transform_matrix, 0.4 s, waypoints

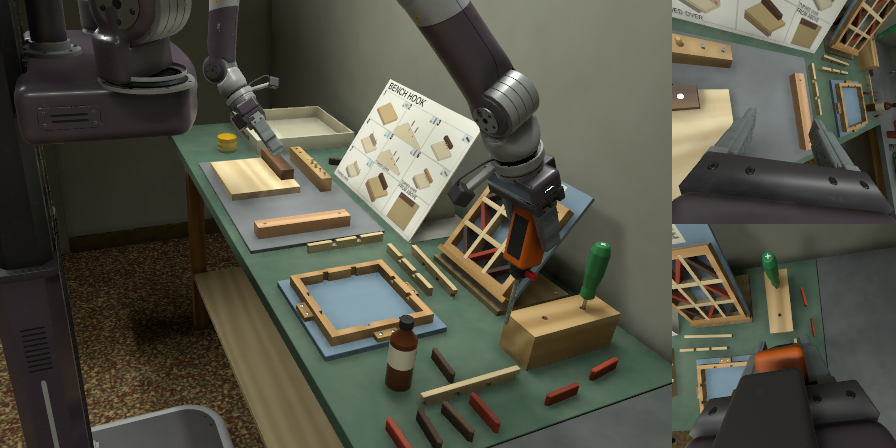R 549 -484 258, 49 3 -87, 8 -100 1, 46. L 389 210 153, 44 -54 -72, -31 -84 45, 75. Base. Camera -40 -1052 637, 38 80 -45, 91 -40 6
right matrix: 0.871 0.079 0.486 0.549 0.073 -0.997 0.032 -0.484 0.487 0.007 -0.874 0.258; gripper: 0.046
left matrix: 0.845 -0.306 0.437 0.389 -0.022 -0.839 -0.544 0.210 0.534 0.451 -0.716 0.153; gripper: 0.075
base: 0.000 0.000 0.000

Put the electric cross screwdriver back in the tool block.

right matrix: 0.869 0.018 0.495 0.553 0.022 -1.000 -0.002 -0.513 0.495 0.013 -0.869 0.258; gripper: 0.036
left matrix: 0.845 -0.307 0.437 0.389 -0.022 -0.838 -0.545 0.210 0.534 0.451 -0.715 0.153
